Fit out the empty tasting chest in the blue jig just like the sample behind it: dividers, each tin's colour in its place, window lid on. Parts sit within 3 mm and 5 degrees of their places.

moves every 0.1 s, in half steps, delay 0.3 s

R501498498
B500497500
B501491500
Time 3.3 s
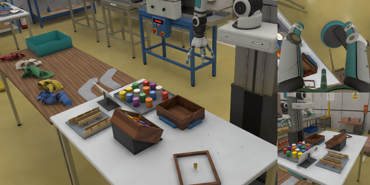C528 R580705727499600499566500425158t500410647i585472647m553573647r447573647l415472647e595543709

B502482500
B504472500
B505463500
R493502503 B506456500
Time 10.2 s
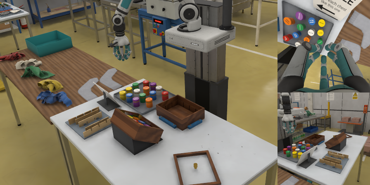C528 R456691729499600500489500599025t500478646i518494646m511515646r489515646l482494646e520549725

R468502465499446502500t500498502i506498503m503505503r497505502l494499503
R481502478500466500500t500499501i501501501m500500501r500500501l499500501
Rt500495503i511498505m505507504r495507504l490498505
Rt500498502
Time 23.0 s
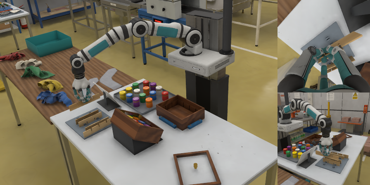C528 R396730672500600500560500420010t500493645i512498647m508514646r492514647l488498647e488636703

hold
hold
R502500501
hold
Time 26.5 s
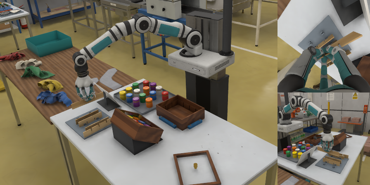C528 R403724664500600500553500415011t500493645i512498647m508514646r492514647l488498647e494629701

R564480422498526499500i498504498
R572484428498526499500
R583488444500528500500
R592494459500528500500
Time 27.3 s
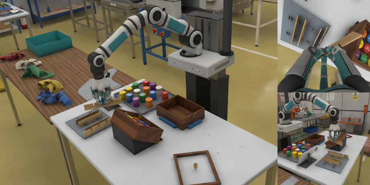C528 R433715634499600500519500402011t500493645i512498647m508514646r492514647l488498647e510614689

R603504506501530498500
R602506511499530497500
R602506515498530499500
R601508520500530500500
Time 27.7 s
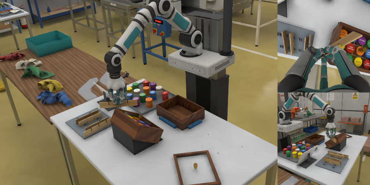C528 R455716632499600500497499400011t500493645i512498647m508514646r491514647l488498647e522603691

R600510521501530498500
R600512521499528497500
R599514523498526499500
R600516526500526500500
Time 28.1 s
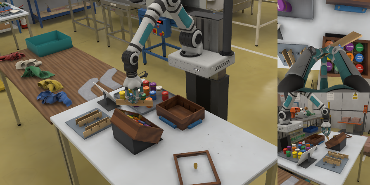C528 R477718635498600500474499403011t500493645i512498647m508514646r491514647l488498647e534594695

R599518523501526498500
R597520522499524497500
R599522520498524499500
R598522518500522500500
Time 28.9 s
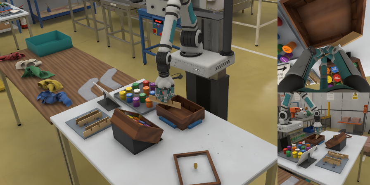C528 R520726643498600500440499420011t500493645i512498647m508514646r491514647l488498647e552586702

R519506500498504499500
hold
hold
hold
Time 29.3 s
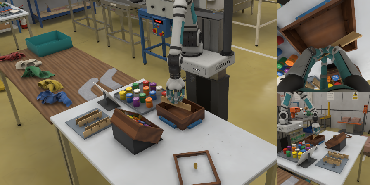C528 R533731644498600500433499426011t500493645i512498647m508514646r491514647l488498647e556586701

R501498503
hold
R500498504
hold
R498498503
hold
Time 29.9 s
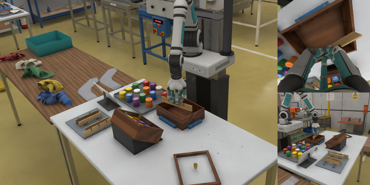C528 R534731644499600499433499426011t500493645i512498647m508514646r491514647l488498647e556586700

hold
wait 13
R500506500i496504498
R499512497
R499518497
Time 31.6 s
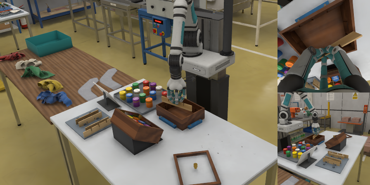C528 R534731644499600499433499426011t500493645i512498647m508514646r491514647l488498647e556586700

R498520499499502502500
R499518502499512502500
R501514503500522500500
R499510502500528500500
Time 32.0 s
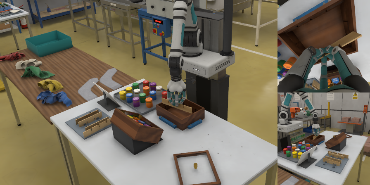C528 R533734643499600500433499426011t500493645i512498647m508514646r491514647l488498647e555587698

R497508501498526499500
R497510501497516498500
R498512503497506498500
R498512503
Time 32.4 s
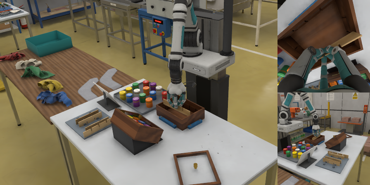C528 R533737643499600500422499438011t500493645i512498647m508514646r491514647l488498647e554589695

R501510503
R502504504
R506500506
R506500506
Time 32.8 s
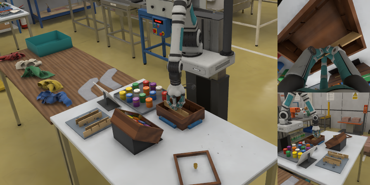C528 R533740643500600498419499442011t500493645i512498647m508514646r491514647l488498647e552590693

R504500505
R502502504502500501500
R502502501503500502500
R500502500
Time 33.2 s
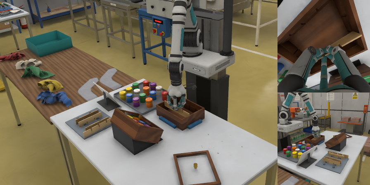C528 R534741643500600498419499442011t500493645i512498647m508514646r491514647l488498647e552590692

R496500500
R494500498r502495497
R494500498
hold
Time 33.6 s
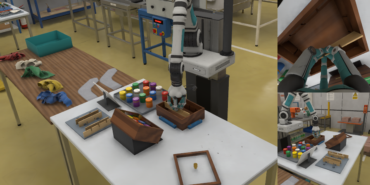C528 R534742643499600500419499442011t500493645i512498647m508514646r491514647l488498647e552590691

R501500503t500501498
R504500505i497504498
R506500506
Rt500502499
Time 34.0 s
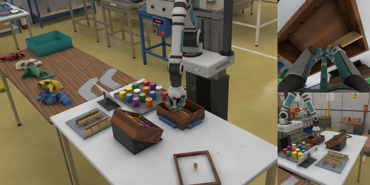C528 R533742642499600500419499442011t500493645i512498647m508514646r491514647l488498647e552591690

R504498505
R501498503
hold
R497498501
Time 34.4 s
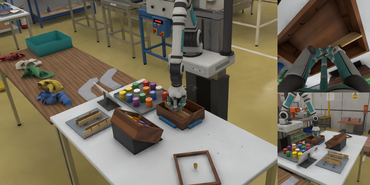C528 R534742643499600500419499442011t500492644i512498647m508514646r492514647l488498647e552591690

hold
hold
hold
hold
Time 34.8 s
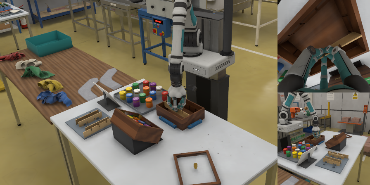C528 R533742643499600500419499442011t500492644i512498647m508514646r492514646l488498647e552591690

Rl503503498
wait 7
Ri496503497
hold
hold
R500506504
R500514504
R501520503501500498500
R501522503
R501522503
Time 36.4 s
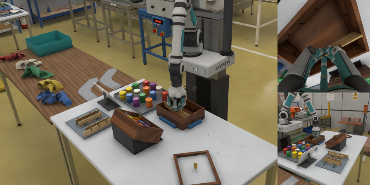C528 R533743643499600500419499442011t500492644i512498647m508514646r492514646l488498647e552591690

R499518502
R501512503
R501506503
Rt500497500i500502499m500497499r501497499l499502499
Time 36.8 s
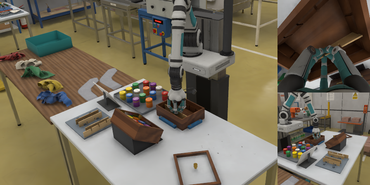C528 R533748643500600500419500442011t500492644i512498647m508514646r492514646l488498647e550594686

R499500502t500489501i508500500m502500499r498500499l492500500
Rt500484501i512498500m504503500r496503500l488498501
Ri511498500l489498501
R501498503t500494501i508497501m504503501r496503501l492497501
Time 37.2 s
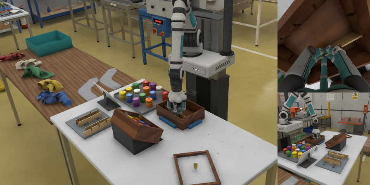C528 R533750643500600500419500442011t500492644i512498647m508514646r492514646l488498647e549595684

Ri503498501m502501501r498501501l498498500
Rt500501501i499499500l501499500
Rr501500500
Rm499500500l502500500
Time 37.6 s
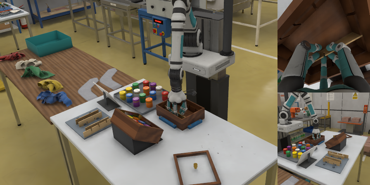C528 R533750643500600500419500442027t500477645i523495647m512517646r488517646l477495647e549595684

Ri498500500
R501494503i498500500m498498500r501498500l502500500
R501478503i498500499m499498499r501498499l502500499
R499458502t500506497i490502495m494491495r506491495l511503495
R492434502500496500500t500501501i498500500m500499500r500499500l502500500
R480420501500490500500t500501500i498500500m499499500r501499500l502500500
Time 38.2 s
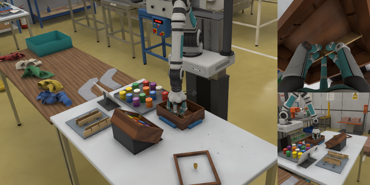C528 R533749643500600500419500442027t500478646i521494647m512517647r488517647l478494647e549595684

R450426501500476500500t500507497i490503495m494492495r506492495l510503495
R420440499500464500500t500501500i502499501m502502501r498502501l498499501
R404454498500456500500m503504502r497504502
R398464499502452501500
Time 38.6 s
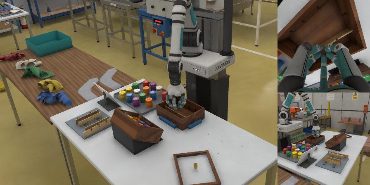C528 R531737643499600500421499439020t500480646i517495646m510513646r490513646l483495646e553589694

R397472501502446501500
R396474502500444500500
R398476504500442500500
R400480505502440501500
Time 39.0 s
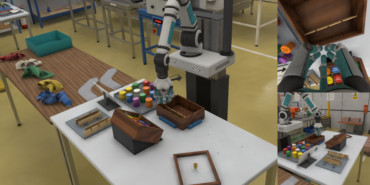C528 R512726642500600500443500418021t500481646i518494646m511515646r489515646l483494646e548588700

R401484503501440503500
R402488501499440502500
R403490500499440502500
R404492498500440500500
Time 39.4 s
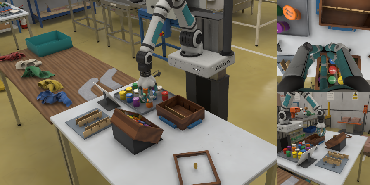C528 R490722642500600500483500401023t500481646i519494647m512516647r488516647l482494647e540590699

R403494495502440501500
R403496492499440502500
R402498490499440502500
R401502484499440502500
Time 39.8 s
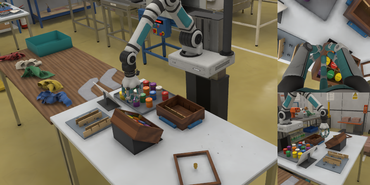C528 R469720641500600500527500404023t500481646i519494647m512516647r488516647l482494647e529596696

R402514475499442502500
R406526468499444502500
R414544467499446502500
R425558469499450502500
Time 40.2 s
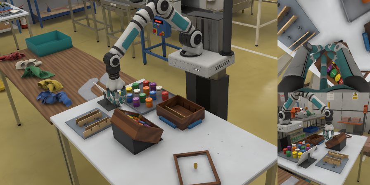C528 R448720638500600500566500425023t500481646i519494647m512516647r488516647l482494647e518606692

R440568476499458502500
R452568481499464502500
R467554488499474502500
R480538494499484502500
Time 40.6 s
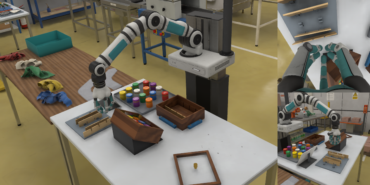C528 R429729631501600500590500457023t500481646i519494647m512516647r488516647l482494647e505624685

R493518500
hold
hold
hold
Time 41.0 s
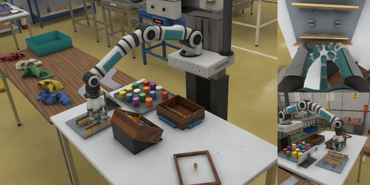C528 R421741627500600500597500476023t500481646i519494647m512516647r488516647l482494647e498640682

R499516502
R498532503
R500536504
R501526503t500501500i499501500m499499500r501499500l502501500
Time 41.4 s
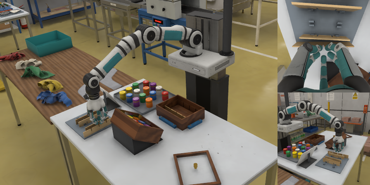C528 R421742628500600500597500477023t500481646i519494647m512516647r488516647l482494647e498640682

R502512501t500504500i495502500m497496500r503496500l505502500
hold
Rt500504501i495501500m497496500r503496500l505502500
Rt500500501i499500500m497495500r503495500l506501500
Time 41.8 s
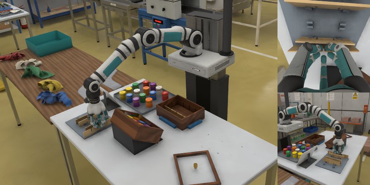C528 R420748628500600500597500477023t500481646i519494647m512516647r489516647l482494647e497644681

Rt500499500m497495500r503496500l506501500
Rm496494499r504495499l507501499
Rm496493499r504495499l508502500
Rm495492501r505494501l509502500
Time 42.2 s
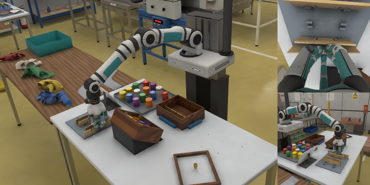C528 R420749628500600500597500477014t500484647i515495647m508512648r492511647l486497648e497645681

Rt500502499i497502499m495493500r505493501l508503500
Rt500507497i491504495m493491492r506492493l511504492
Rt500512494i484506491m489486485r510486486l518506485
R501496503t500514492i481508488m486483482r512483482l521508481
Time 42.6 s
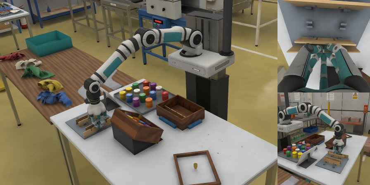C528 R420749628500600500597500477011t500482647i516494648m507509650r494509649l490497650e497645681

R501482503l520507484
R501462503t500512494i484509490
R503436502500502500500t500512494r512483487
R511418505500506500500
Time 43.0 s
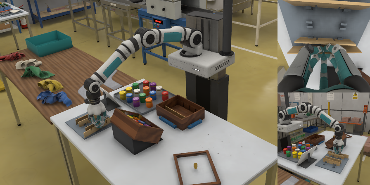C528 R420749628500600500597500477006t500485646i512493646m506507648r495508647l492498648e497644681

R534416514500514500500
R558426525500520500500
R578446534500526500500
R590466541501530498500
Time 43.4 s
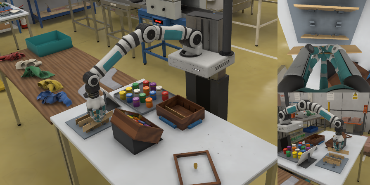C528 R421737628500600500597500475005t500486646i511494646m505507647r495508647l492498648e499637683

R597482545501532498500i485510490l521506486
R599490542501534498500
R602496534501536498500
R603498528501538498500
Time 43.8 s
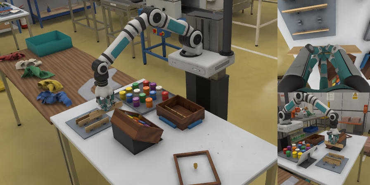C528 R436725634499600500590501457005t500486646i511494646m505507647r495508647l492498648e510615688

R605498522501538498500
R605500517501540498500
R607500514500540500500
R607502511498540499500
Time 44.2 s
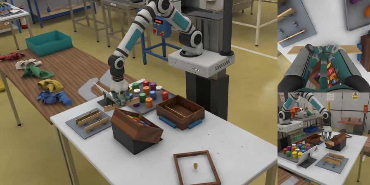C528 R458724642499600500576501435005t500486646i511494646m505507647r495508647l492498648e522601694

R607502511499540497500
R605504510501540498500
R604504507501538498500
R606504509499538497500i486511490m488483486
